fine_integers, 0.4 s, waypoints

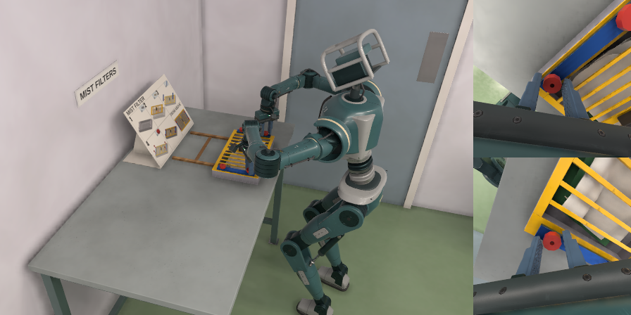R 425 -20 65, 1 -1 -100, 51 86 0, 32. L 339 292 67, -1 0 -100, 75 -66 -1, 33. Base. Camera -371 1617 1171, 41 -71 -57, -86 -52 2
42550,-2011,6487,8314,30190,-119,3243,33935,29166,6655,-28565,-12895,133,3251,0,0,0

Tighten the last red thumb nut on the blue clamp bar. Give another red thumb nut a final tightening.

42610,-2073,6487,18359,25385,-16,1595,33991,29193,6718,-31342,-1464,182,1564,1,0,-1
